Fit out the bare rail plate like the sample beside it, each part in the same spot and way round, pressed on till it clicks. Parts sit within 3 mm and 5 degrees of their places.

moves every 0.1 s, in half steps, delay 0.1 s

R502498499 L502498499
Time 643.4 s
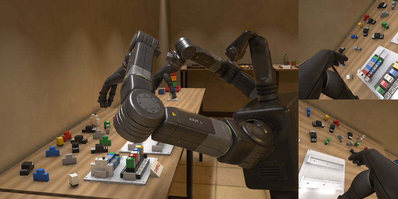C511 R514566595500600500416500554096t515488623i521606624m504606625r487607622l472604602e595548624 L478559514500600500584500446096t515512623i521394624m504394625r487393622l472396602e495547430

Rm500498500
Ri498500500m500481499r500489501l500498501
Ri496500500m500456485r500458494l502476507
Ri495500500m502446462r502437467l506446496
Rm502461457r503451448l507440468
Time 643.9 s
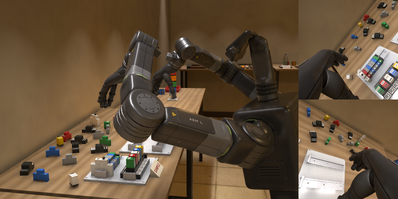C511 R514566595500600500416500554079t515488623i517606624m504559607r488560612l474574609e595548624 L478559514500600500584500446096t515512623i521394624m504394625r487393622l472396602e495547430

Ri498500500m502484471l505464455
Rl501491466
Rm500499494l500501485
Rm500500495r500501495
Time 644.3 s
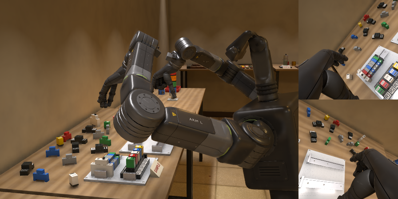C511 R514566595500600500416500554071t515488623i515605624m506543578r490539570l479539562e595548624 L478559514500600500584500446096t515512623i521394624m504394625r487393622l472396602e495547430

R504490500l500500497 L504490500e493506509
R507472497501500502500e502484495 L507472497501500502500e488506518
R507452497e505468490 L507454497e487496522
R506442498501500502500e506456487 L507442497501500502500e492486524
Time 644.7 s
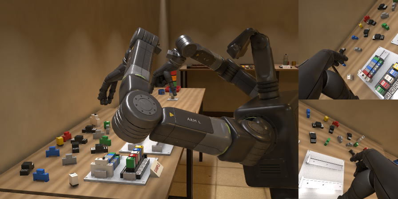C511 R515561594499600500416499554072t515488623i515606624m506544574r490540566l478539559e596545623 L478554514499600501584501446096t515512623i521394624m504394625r487393622l472396602e494547433

R504444500e503456486 L504444499e493486531
R503460501e503468490 L500458500e493488526
R499462503e503464490 L499462503e497486525
R498466501e505462490 L499466503e500486522
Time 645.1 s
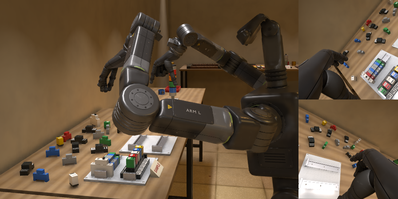C511 R515551594499600500416499554072t515488623i515606624m506544574r490540566l478539559e597536620 L478544513499600501584501446096t515512623i521394624m504394625r487393622l472396602e493544438

R498476501499500498500e503468492 L499476503499500498500e498496522
R499494503 L499494503e495512521
R499502503
hold
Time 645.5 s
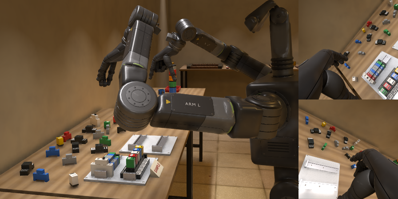C511 R514549595501600500416500554072t515488623i515606624m506544574r490540566l478539559e597532619 L478542514501600500584500446096t515512623i521394624m504394625r487393622l472396602e492545442

hold
hold
B500499501
B501495506
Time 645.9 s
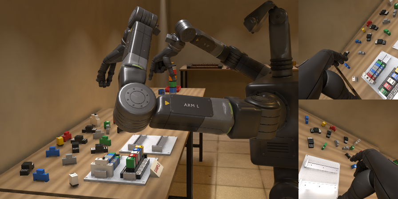C511 R514549595500600500416500554072t515488623i515606624m506544574r490540566l478539559e597532619 L478542514500600500584500446096t515512623i521394624m504394625r487393622l472396602e492545442

B504488516
B506479527
B509471536
B511464544
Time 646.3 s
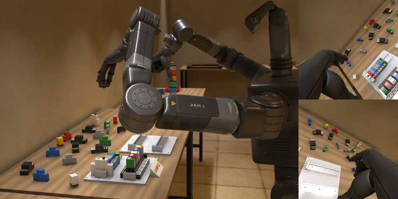C511 R509549595500600500412500548072t515488623i515606624m506544574r490540566l478539559e591532626 L479542512500600500588500452096t515512623i521394624m504394625r487393622l472396602e499545442

B513457552
B515452560
B518447567
R502498499 B520443573
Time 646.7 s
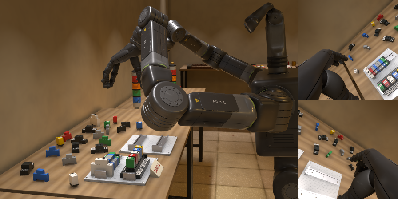C511 R499549597500600500405500532072t515488623i515606624m506544574r490540566l478539559e573532641 L483541509500600500595500468096t515512623i521394624m504394625r487393622l472396602e515545444

B521439577
B522437580
B522436582
B523435582
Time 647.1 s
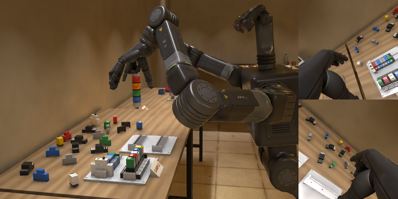C511 R484549596500600500400500509072t515488623i515606624m506544574r490540566l478539559e546532656 L489541507500600500600500491096t515512623i521394624m504394625r487393622l472396602e536545450

B522436581
B522437580
B521440577
B519444571
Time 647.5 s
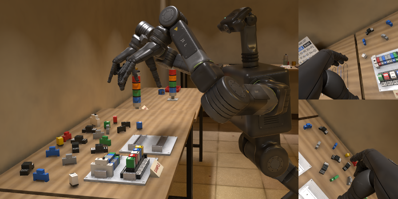C511 R470549591500600500401500485072t515488623i515606624m506544574r490540566l478539559e516532664 L496541506500600500599500515096t515512623i521394624m504394625r487393622l472396602e554545461

B517448566
B515453559
B514458553
B511466543
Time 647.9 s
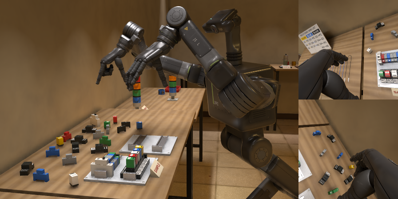C511 R460549585500600500405500468072t515488623i515606624m506544574r490540566l478539559e492532665 L500541506500600500595500533096t515512623i521394624m504394625r487393622l472396602e566545473

B508473534
B505481524
B503488514
hold
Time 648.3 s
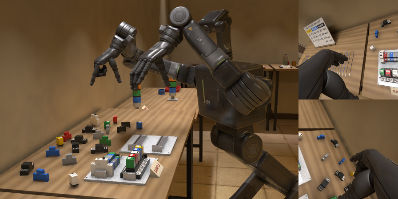C511 R456549582500600500408500460072t515488623i515606624m506544574r490540566l478539559e482532664 L503541507500600500592500540096t515512623i521394624m504394625r487393622l472396602e571545478

hold
hold
hold
hold
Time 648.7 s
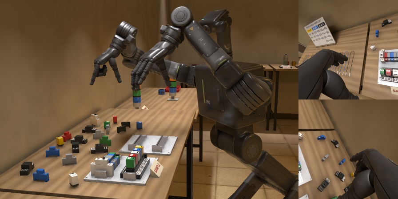C511 R456549582500600500408500460072t515488623i515606624m506544574r490540566l478539559e482532664 L503541506500600500592500540096t515512623i521394624m504394625r487393622l472396602e571545478

hold
hold
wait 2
R503498501
R504500499497500497500
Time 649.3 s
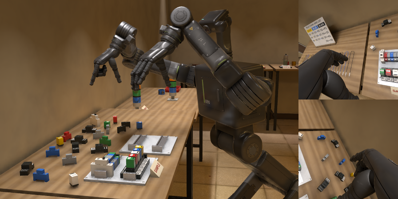C511 R456549582500600500408500460072t515488623i515606624m506544574r490540566l478539559e482532664 L503541506500600500592500540096t515512623i521394624m504394625r487393622l472396602e571545478

R509504494493498494500
R512506491489498489500e500502506
R518508486483498485500e501504513
R524506484479498480500e501504513
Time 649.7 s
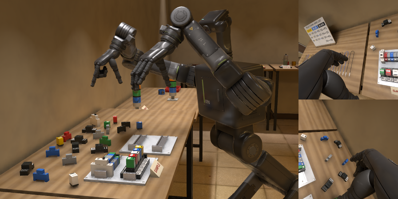C511 R458550580506600495409503459072t515488623i515606624m506544574r490540566l478539559e482533666 L503542506500600500592500540096t515512623i521394624m504394625r487393622l472396602e571545479

R529508480475498473500e500510515
R534506476471500469500e500510517
R537502475466502464500e502510521
R543494472464502458500e499512526
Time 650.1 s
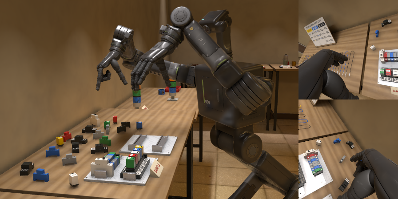C511 R465552574525594477411513457072t515488623i515606624m506544574r490540566l478539559e482535670 L503541506500600500592500540096t515512623i521394624m504394625r487393622l472396602e571545479

R545486472460504451500e502512527
R546476474457508444500e503514529
R542464475454512437500e504518533 Le500498500
R535452480452516433500e505518535
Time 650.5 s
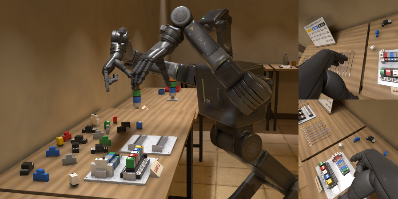C511 R475547567554568451417533454072t515488623i515606624m506544574r490540566l478539559e482537676 L503541506500600500592500540096t515512623i521394624m504394625r487393622l472396602e571544478

R524438484452520426500e506520536
R510424492449524419500e508520538
R490416502449528413500e509522539
R467410515448530406500e512520541
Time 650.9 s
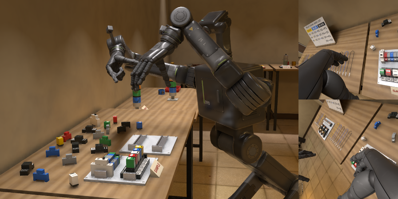C511 R479532563567511426435557450072t515488623i515606624m506544574r490540566l478539559e484541683 L503541506500600500592500540096t515512623i521394624m504394625r487393622l472396602e571544478

R442418527451532401500e514520542
R417422541449536397500e516518541 Le498502501
R397442555450538395500e515522539
R375466570450540389500e519522542
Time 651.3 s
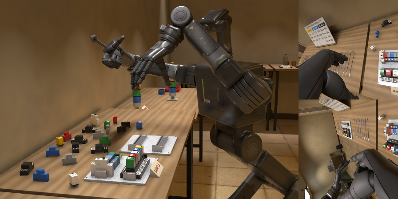C511 R464513569530445422470572438072t515488623i515606624m506544574r490540566l478539559e487545692 L503541507500600500592500540096t515512623i521394624m504394625r487393622l472396602e571545478

R364488585453540390500
R359520600454544387500
R362552610454546387500
R371582621451548386500e523520538
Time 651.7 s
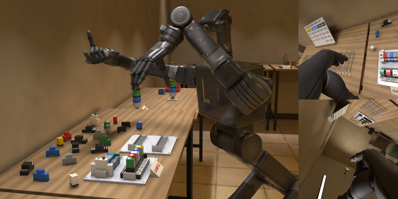C511 R432512588453429448503558418072t515488623i515606624m506544574r490540566l478539559e492548701 L503541507500600500592500540096t515512623i521394624m504394625r487393622l472396602e571545479

R383612640448552383500e526522539
R398636662442558379500e532520543
R424638674434562382500e536514544
R453628671429564397500e534512538
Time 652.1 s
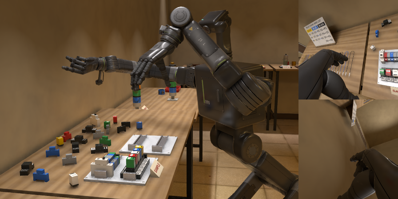C511 R405539621401485497501517401072t515488623i515606624m506544574r490540566l478539559e498552710 L503541507500600500592500540096t515512623i521394624m504394625r487393622l472396602e571545479

R476612660429564412500e536510537
R496602643432564424500e531510531
R512586629435564433500e530510527
R522580618438564440500e532508528
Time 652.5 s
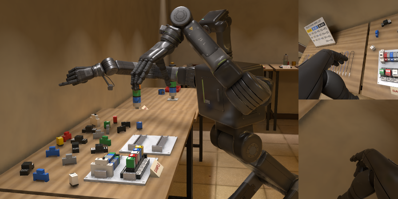C511 R401566655420553529455481413072t515488623i515606624m506544574r490540566l478539559e506555717 L503541507500600500592500540096t515512623i521394624m504394625r487393622l472396602e571545479

R533568605444562449500e528504523
R539560594448560456500e531502524
R542552580452558461500
R542546569458554465500
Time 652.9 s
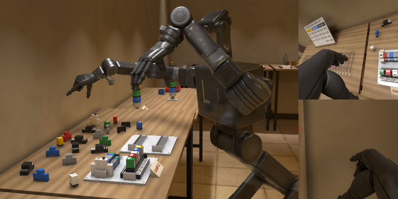C511 R409582676460587527416476451072t515488623i515606624m506544574r490540566l478539559e512556722 L503541507500600500592500540096t515512623i521394624m504394625r487393622l472396602e571545479

R540538559464550469500
R539530549468544474500
R538524543472540477500
R533520534477534481500
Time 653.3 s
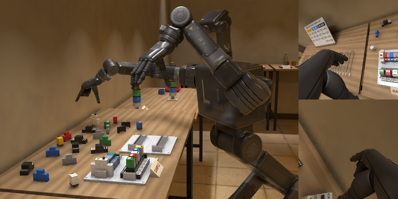C511 R418591688487599512401489489072t515488623i515606624m506544574r490540566l478539559e517556725 L503541507500600500592500540096t515512623i521394624m504394625r487393622l472396602e571545479

R527514526483526485500
R520508518489520489500
R515504511493514492500
R509500505496508495500
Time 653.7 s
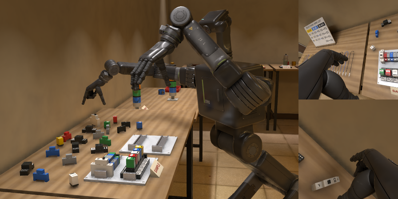C511 R424594693499600501400499508072t515488623i515606624m506544574r490540566l478539559e519556726 L503541507500600500592500540096t515512623i521394624m504394625r487393622l472396602e571545479

R505498502
hold
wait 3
R503494497
R505494496
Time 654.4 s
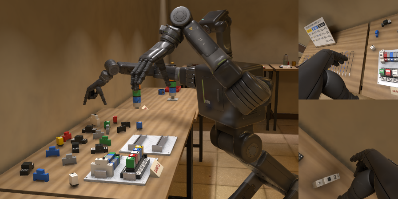C511 R424595693500600500400500510072t515488623i515606624m506544574r490540566l478539559e519556726 L503541507500600500592500540096t515512623i521394624m504394625r487393622l472396602e571545479

hold
hold
R502498499500502500500
R502508499500512500500t500506502i500495502
R504518499500528500500t500511502i500489502
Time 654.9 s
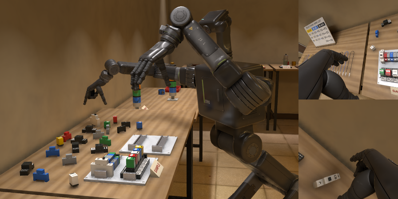C511 R424595693500600500401500511071t515488623i515605624m506544574r490540566l478539559e518556726 L503541507500600500592500540096t515512623i521394624m504394625r487393622l472396602e571545479

R504518499500548500500t500511501i500489501
R502510499501564502500t500511500i500489500
R501504497501570502500t500503500i500497500
R501506497500570500500t501522500i501477500m500500498r500501498l501501498
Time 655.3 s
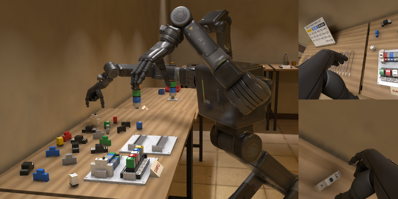C511 R425598693500600500411500546050t515502625i515591626m506544574r490540566l478539559e513557723 L503541507500600500592500540096t515512623i521394624m504394625r487393622l472396602e571545479

R502512499500560500500t500503500i500498500m501500500r500501500l501500500
R502516499500546500500t500512499i500488499m500500499r500500499l501500500
R504512499500526500500t499492499i499509499m500500501r500500501l500500501
hold
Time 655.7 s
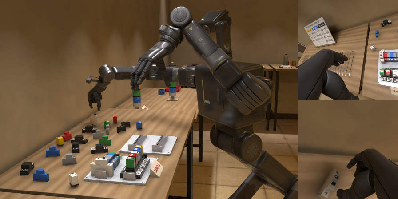C511 R424601693500600499435500576032t515513625i515579626m506544573r490541565l479539559e507558718 L502541507500600500592500540096t515512623i521394624m504394625r487393622l472396602e571545479

Ri500509500r500500501
hold
R500498496t500503500i500497500
R498514484t500506500
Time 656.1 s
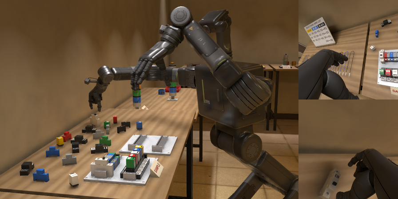C511 R425602693500600499437500577045t515505624i515588626m506544574r490540566l479539559e507558718 L503541507500600500592500540096t515512623i521394624m504394625r487393622l472396602e571545479

R496530474t500505500i500496500
R498538477502498499500t500504500i500495500
R500534489t500504500
R504520499i500495500
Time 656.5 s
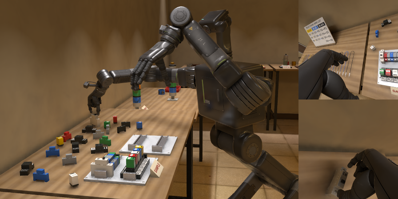C511 R424608689501600500436500577036t515512624i515582626m506544574r490540566l479539559e504559716 L502541507500600500592500540096t515512623i521394624m504394625r487393622l472396602e571545479

Rt500503500i500495500
Rt500503500i500495500
R502496499t500504500i500495500
Rt500504500i500495500
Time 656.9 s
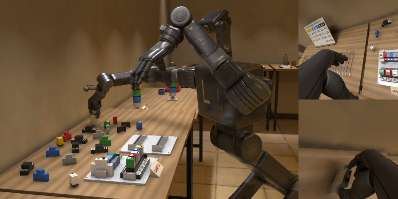C511 R424610689500600500436500577029t515516624i515576626m506544574r490540566l479539559e505560716 L503541507500600500592500540096t515512623i521394624m504394625r487393622l472396602e571545479

Rt500504500i500494500
R501494497t501500500i500498500
R503476497t501506499i501494499m500500499r500500499e500488500
R506454493t501512498i501489497m500500497r500500497l500500497
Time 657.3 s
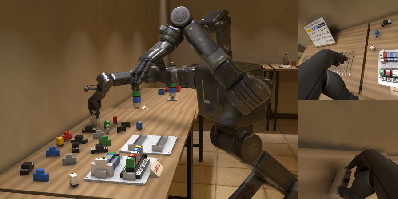C511 R424609689501600500436500577026t515517625i515573626m506543574r490540566l479539559e505559716 L503541507500600500592500540096t515512623i521394624m504394625r487393622l472396602e571545479

R518432474501496502500t501515497i502486496l501500497
R532424449500492500500i501486497m500500497r500500497
R547436422500486500500t500515497i501485497m500500497r500500497l501501498
R559456398500482500500m500500497l500500498
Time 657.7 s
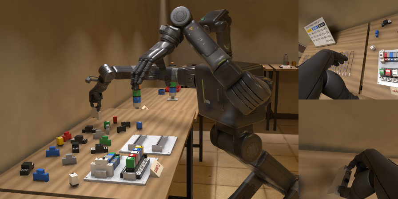C511 R429596680500600500432500573024t515519624i515572625m506544570r490540562l479539556e504556716 L503541507500600500592500540096t515512623i521394624m504394625r487393622l472396602e571545479

R567478386500478500500i502485497m500500497r500500497l500500498
R568488383499476498500m500500497l500500498e476490477
R569496385499476498500m500500497r500500497l500501498
R568496383500476500500
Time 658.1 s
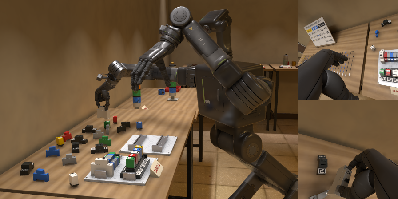C511 R443593656500600500421500561024t515519624i515572625m506544566r491540559l479540553e499555711 L503541507500600500592500540096t515512623i521394624m504394625r487393622l472396602e571545479

R570500382499476498500m500501497r499501498l500501498
R569498381499476498500e452486437
R568500383499478498500e453460428
R567498386500478500500r500501499l500501499e457438418
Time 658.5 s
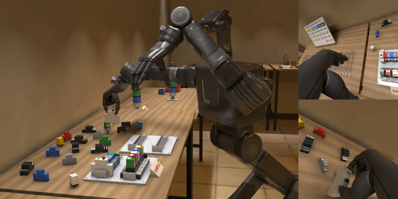C511 R457593632500600500412500547025t515519624i515572625m506545563r490541557l478541552e489551698 L503542507500600500592500540096t515512623i521394624m504394625r487393622l472396602e571545479

R569498385500476500500e463424411
R568500383499476498500e473412397 Le502500499
R567506386499476498500r500502499e477428393
R566506388498478501500e479460386
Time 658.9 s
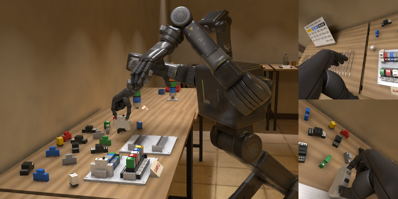C511 R471594608500600501405500531025t514519624i515572625m506545563r490542556l478542551e483535677 L503541506500600500592500540096t515512623i521394624m504394625r487393622l472396602e571545479

R562514396499482498500e482484389
R555520410499488498500e493478395
R537532440e499486421
R519532471498498501500
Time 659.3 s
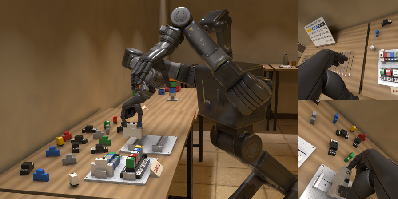C511 R482599589500600501402500522025t515519624i515572625m506545563r490543556l478542551e481531655 L503542506500600500592500540096t515512623i521394624m504394625r487393622l472396602e571545479

R506522493
hold
hold
hold
